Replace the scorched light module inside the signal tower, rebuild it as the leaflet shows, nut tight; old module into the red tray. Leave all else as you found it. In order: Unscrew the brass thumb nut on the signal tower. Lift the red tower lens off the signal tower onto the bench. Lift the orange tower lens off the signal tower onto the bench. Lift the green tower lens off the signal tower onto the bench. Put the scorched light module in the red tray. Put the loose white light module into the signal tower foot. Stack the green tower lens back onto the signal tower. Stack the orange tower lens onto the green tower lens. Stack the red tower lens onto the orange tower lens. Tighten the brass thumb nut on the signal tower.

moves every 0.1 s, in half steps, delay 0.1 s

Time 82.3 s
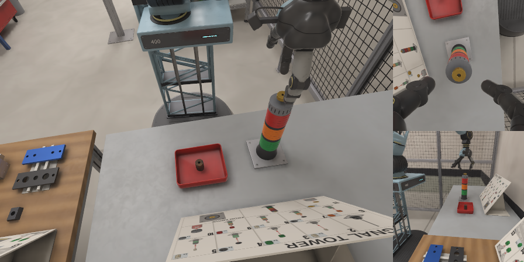C553 R539586347499600500513500599073t500451676i530624657m500547678r470624657e467462418

hold
R500500500
R500502500500500498500t500502500m500498500
R500512502t500506500m500494500
R500524502t500509500m500491500
R500536500t500512500m500489500
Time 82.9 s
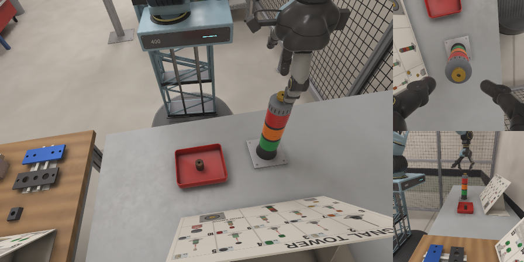C553 R539588347500600500513500599067t500453676i530625657m500544678r470625657e466462417

R500538500t500512500m500488500
R500534502t500501500m500497499
R494522511t500505499i500498503m500492498r500497503
R479512533t500502500i500500501m500498500r500501500
R469502556t500505500m500497500
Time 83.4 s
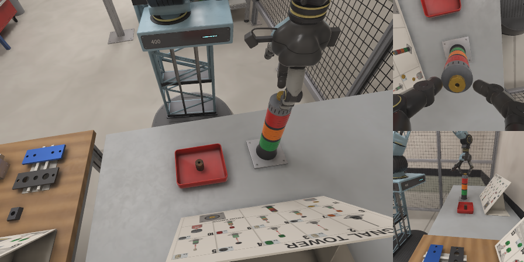C553 R539596349500600500513500599046t500463676i530624657m500532677r470624658e467464413

R480498566t500500501m500501500r500501499
R505498559t500506499i500498501m500493499r500497502
R533500539t500512497i500496504m500487497r500493506
R553500514t500514496i500492506m500483495r500493506
R563500483t500502500i500497502m500504501r500498502
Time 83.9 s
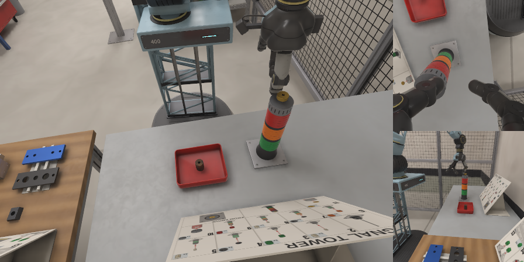C553 R538596361500600500514500599031t500469675i530619662m500523676r470621660e466459423

R552502461i500506494r500505496
R524500447
R494500446
R466500469t500498501
R450500496
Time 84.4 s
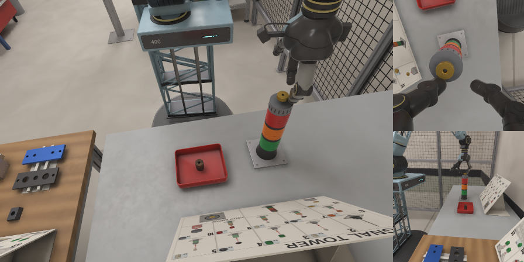C553 R545596351500600501513499599038t500468676i530624657m500529678r470625657e470464413

R444500520i500501500
R450500537
R476500553t500507499
R504500557t500509498
R532500543t500510498
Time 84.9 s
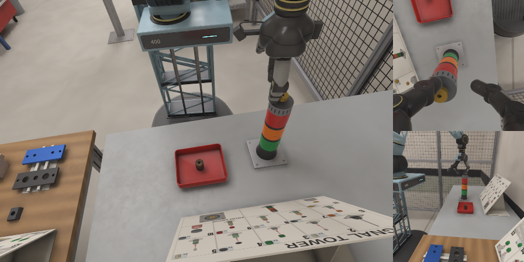C553 R535596357500600500514500599045t500462677i530625657m500530678r470625657e465460420

R552500518
R561500485
R550500461
R524500445t500498500
R496500447t500496501
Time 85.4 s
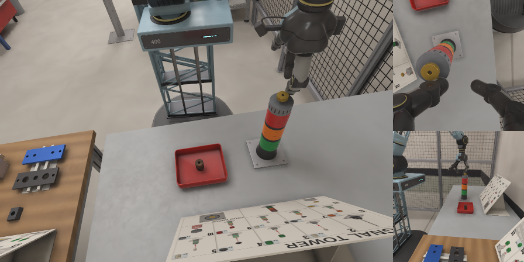C553 R546596356500600500513500599034t500472675i530625657m500530678r470625657e470462417

R468500471t500496501
R450500496t500496501
R442500520t500497501
R448502539t500502500
R476502555t500506499
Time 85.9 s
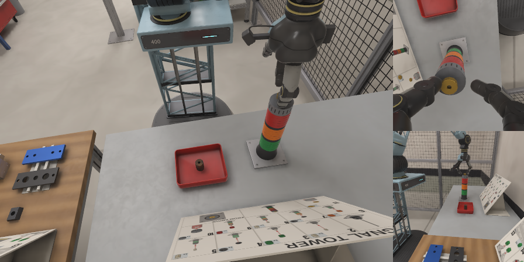C553 R537596352500600500513500599045t500461677i530625657m500530678r470625657e466463416

R504500557t500508498
R532500541t500509498
R552500516t500508499
R563500485t500505499
R554500464
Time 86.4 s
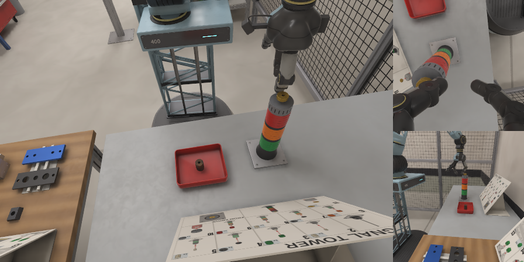C553 R541596361500600500514500599034t500472675i530625657m500530678r470625657e467460421

R526502447500498500500t500497501
R496500447t500496501
R466500469t500496501
R455500491t500496501
R465500505t500497501
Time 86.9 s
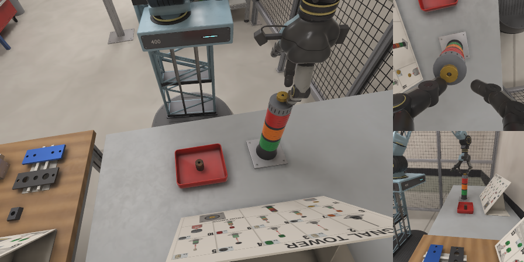C553 R542596350500600500513500599041t500466676i530625657m500530678r470625657e468464413

Rt500501500
Rt500504499
Rt500505499
Rt500506498
R486500514t500507498
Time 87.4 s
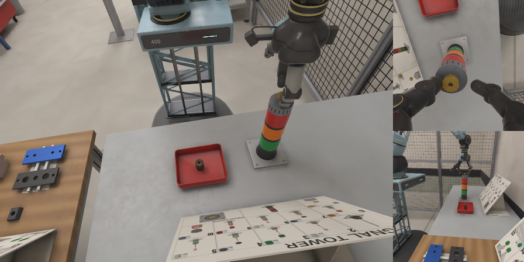C553 R540596351500600500513500599043t500463677i530625657m500530678r470625657e467463414

R468500527t500508498
R469500546t500509498
R489500559t500511498
R521500552t500511498
R546500533t500510498
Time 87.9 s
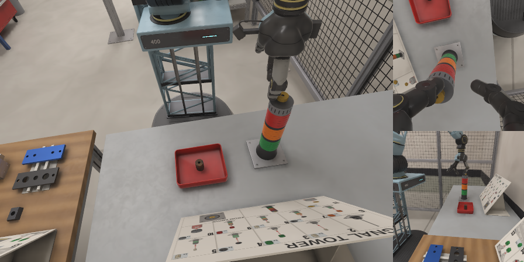C553 R535596359500600500514500599039t500468676i530625657m500530678r470625657e465460421

R555500500t500501500
R555500472t500496501
R537500453
R511500443t500494501
R478500458t500497501
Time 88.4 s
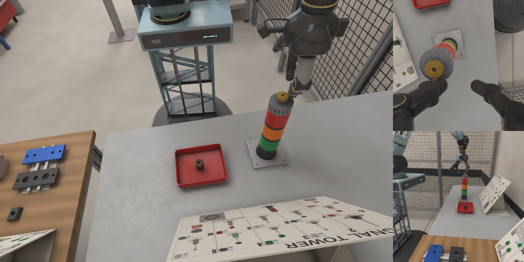C553 R547596355500600500513500599037t500470675i530625657m500530678r470625657e470463415

R456500483
R446498510
R443500528
R461500547t500506499
R489500559t500508498
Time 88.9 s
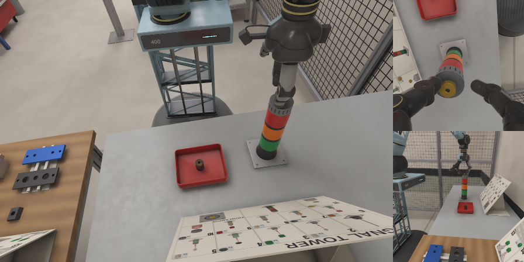C553 R535596354500600500513500599045t500462677i530625657m500530678r470625657e465461419

R521500552t500509498
R544500531t500510498
R557500498
R559500472t500502500
R539500453t500499500
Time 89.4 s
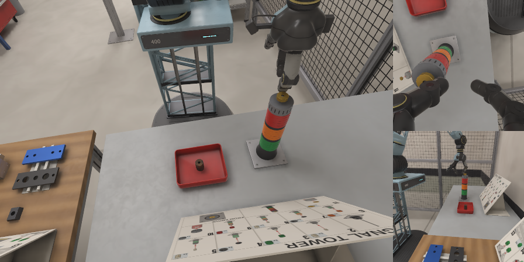C553 R543596360500600500514500599034t500473675i530625657m500530678r470625657e468461420

R513500443t500496501
R480500459t500496501
R456500483t500496501
R446500510
R443502528
